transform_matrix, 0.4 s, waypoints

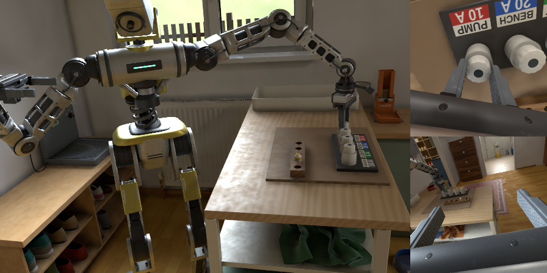R 314 -298 388, 36 93 -7, 93 -37 -1, 110. L 224 697 84, 0 0 -100, 59 -81 0, 34. Base. Camera 1417 -117 599, -91 21 -36, 26 96 -9
right matrix: 0.034 0.930 0.365 0.314 0.062 -0.366 0.928 -0.298 0.997 -0.009 -0.070 0.388; gripper: 0.110
left matrix: 0.808 0.589 0.004 0.224 0.589 -0.808 0.003 0.697 0.005 0.000 -1.000 0.084; gripper: 0.034
base: 0.000 0.000 0.000

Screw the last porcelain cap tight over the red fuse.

right matrix: 0.034 0.930 0.365 0.314 0.062 -0.367 0.928 -0.299 0.998 -0.009 -0.070 0.388
left matrix: 0.957 -0.289 -0.001 0.223 -0.289 -0.957 0.003 0.697 -0.001 -0.003 -1.000 0.084; gripper: 0.025
